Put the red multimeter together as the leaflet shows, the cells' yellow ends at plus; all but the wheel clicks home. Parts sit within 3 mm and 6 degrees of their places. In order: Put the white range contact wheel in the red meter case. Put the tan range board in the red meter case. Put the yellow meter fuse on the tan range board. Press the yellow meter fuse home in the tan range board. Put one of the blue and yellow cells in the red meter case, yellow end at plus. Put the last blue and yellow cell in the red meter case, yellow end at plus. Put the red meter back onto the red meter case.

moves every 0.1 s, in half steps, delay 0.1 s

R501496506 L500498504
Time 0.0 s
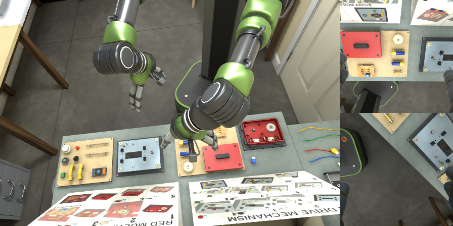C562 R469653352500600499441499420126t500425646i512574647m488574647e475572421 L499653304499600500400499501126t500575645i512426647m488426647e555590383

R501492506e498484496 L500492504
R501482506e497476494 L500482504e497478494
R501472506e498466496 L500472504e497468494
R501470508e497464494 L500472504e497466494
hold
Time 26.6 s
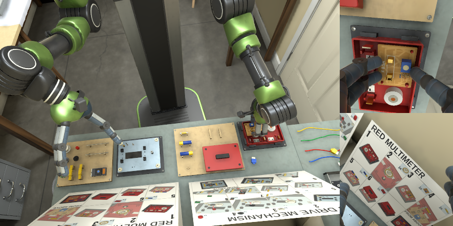C562 R442623291529561426439452437126t500425646i512574647m488574647e419612401 L564702338502600494495506600037t500527645i512473647m488473647e536609398

hold
L499500506t500503500
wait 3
Lt500504501
Lt500505501
hold
L497486504498496502500
L491464505495486505500t500506501
L465452506485470512500
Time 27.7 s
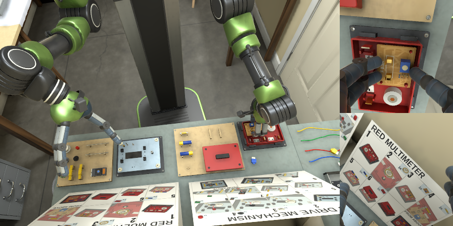C562 R442623291529561426439452437126t500425646i512574647m488574647e419612401 L563702339502600494494506600037t500527645i512473647m488473647e536609398

L426456507476452519500t500499500m500499500
L386472510469438524500t500497500
L360486509465430526500
L348494509463426529500
L342500509463424531500
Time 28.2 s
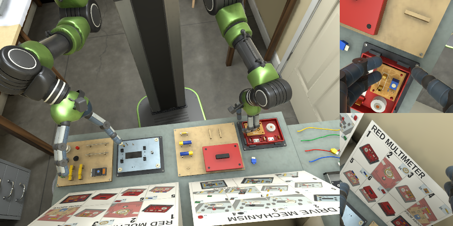C562 R442623291529561426439452437126t500425646i512574647m488574647e419612401 L549695339495597478463519591040t500529645i512473647m488472647e530612413

L340502511461422531500
L340506511461422531500
L342506511461424531500
L348508512461426531500
L361508513465432528500
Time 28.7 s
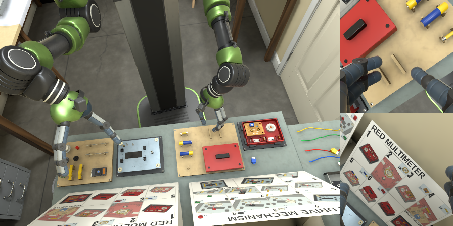C562 R441623291529561426439452437126t500425646i512574647m488574647e419612401 L517696340497588452420527554039t500529645i512473647m488472647e526610437

L381510513469440526500
L411508511476456521500
L444504507
hold
L490500503497496504500
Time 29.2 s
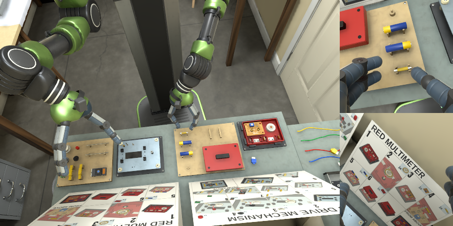C562 R442623291529561426439452437126t500425646i512574647m488574647e419612401 L495697341506577437403520515039t500529645i512473647m488472647e537609443

hold
hold
hold
hold
hold
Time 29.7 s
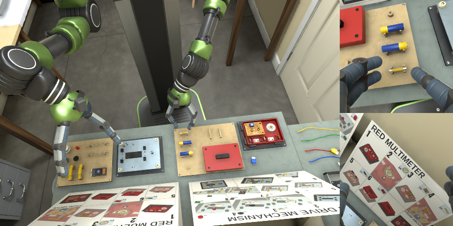C562 R442623291529561426439452437126t500425646i512574647m488574647e419612401 L494697341506577436402518513039t500529645i512473647m488472647e538608443

L500498500
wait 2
L501512492
L502526484500498498500
L502540480
L502542480
L501538488500498500500
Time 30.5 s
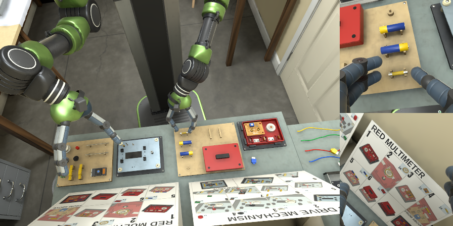C562 R442623291529561426439452437126t500425646i512574647m488574647e419612401 L494701339507577436403519512039t500529645i512473647m488472647e536609440

L501530494
hold
L500508500
hold
hold
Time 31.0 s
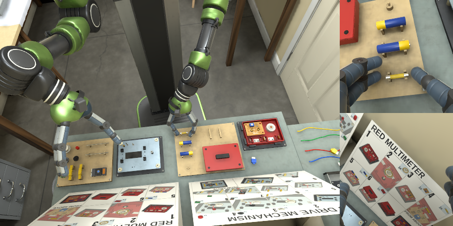C562 R442623291529561426439452437126t500425646i512574647m488574647e419612401 L495706337507577436402519511039t500529645i512473647m488472647e534610436

hold
L500500502t500495500i500505500m500506499
hold
Lt500495500i500505500m500506500
Lt500499500i500501500m500501500
Lt500496499i500503499m500503499
Lt500494498i500505498m500505498
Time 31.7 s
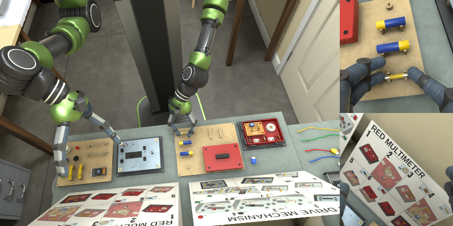C562 R442623291529561426439452437126t500425646i512574647m488574647e419612401 L495706337507577436402519511029t500524645i512478647m488477647e534610436

hold
Lt500495499m500505499
Lm500506499
hold
Li500501500
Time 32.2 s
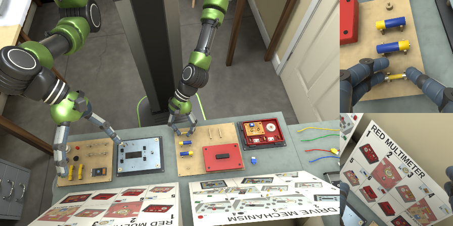C562 R442623291529561426439452437126t500425646i512574647m488574647e419612401 L495706337507577436402519511024t500521645i512482645m488477647e534610436

Lm500507498
L500496502
L500478502
L502456502
L516438502
L538432499
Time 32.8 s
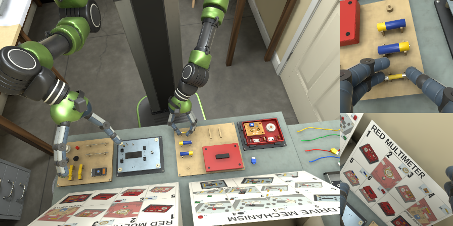C562 R442623291529561426439452437126t500425646i512574647m488574647e419612401 L495704337507577436402519512024t500521645i512483645m488478647e535610437

L576446499
L610466497500500500500
L635486498
L645496496502500500500
L647500496
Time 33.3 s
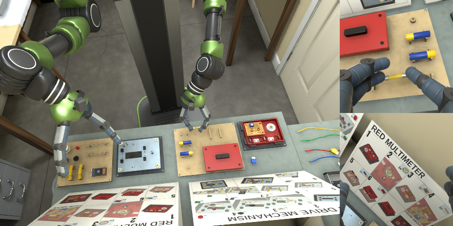C562 R442623291529561426439452437126t500425646i512574647m488574647e419612401 L510695337507577437402518512024t500521645i512483645m488478647e530608446

L648502494
L651504496502498498500
L651506496
L651506496504498498500
L645508496
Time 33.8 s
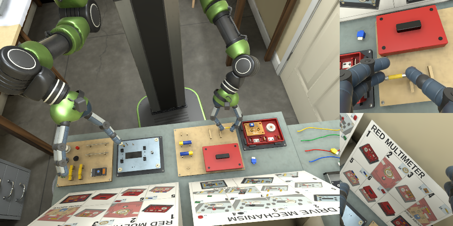C562 R441623291529561426439452437126t500425646i512574647m488574647e419612401 L539695335506577437402518512024t500521645i512483645m488478647e519610438

L627506497
L602506498
L564504500
L534502500
hold
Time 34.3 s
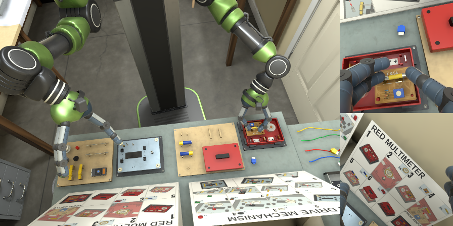C562 R442623291529561426439452437126t500425646i512574647m488574647e419612401 L562696335507578438402518512024t500521645i512483645m488478647e523612425

hold
L500498502502500500500
hold
hold
hold
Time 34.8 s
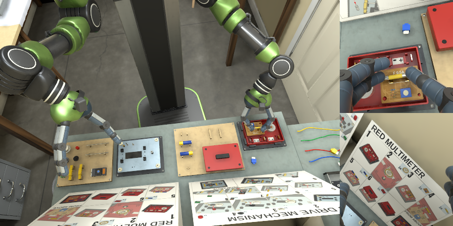C562 R442623291529561426439452437126t500425646i512574647m488574647e419612401 L564697335507579439402518512024t500521645i512483645m488478647e524612424

L496512502500502500500
L495522505500504500500
L495528505
L497524504
L498516502
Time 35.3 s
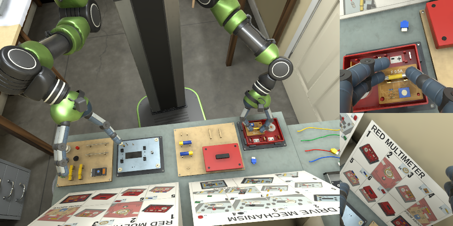C562 R442623291529561426439452437126t500425646i512574647m488574647e419612401 L563699335506579439403518514024t500521645i512483645m488478647e525612423

hold
hold
hold
Lt500497499m500506498
Lt500499500m500502500
Lt500501500i500499500m500499500
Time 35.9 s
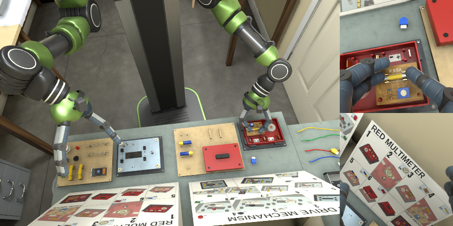C562 R442623291529561426439452437126t500425646i512574647m488574647e419612401 L563701335506579439403518514024t500521645i512483645m488477646e526612422

Lt500502500i500498500m500498500
L500500502t500504500i500496500m500497500
hold
hold
Lt500502500i500496501
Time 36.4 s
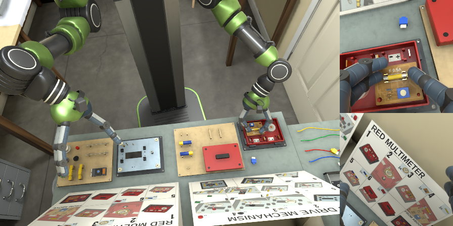C562 R442623291529561426439452437126t500425646i512574647m488574647e419612401 L563702335506579439403518514030t500525645i512480645m488474647e526612422

L500496502i500496501
L500486500508500501500i500496501
L500476500516500502500i500497501
L504472500524500501500
L510474499530500500500
